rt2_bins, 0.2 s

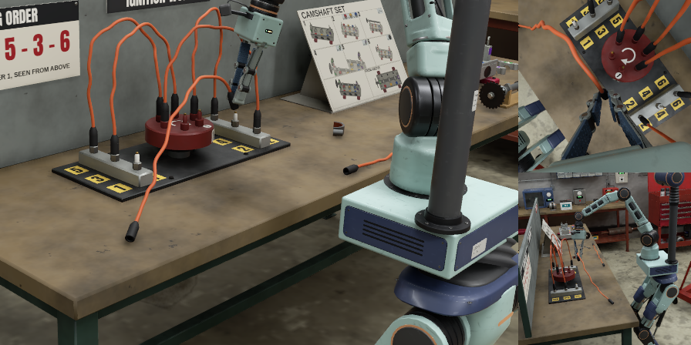R 544 -59 172, 12 25 -96, 93 -36 2, 17. Base. Camera -655 1306 659, 60 -72 -35, -76 -65 5

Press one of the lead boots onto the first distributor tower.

0 139 130 129 148 121 107 255 128 128 128
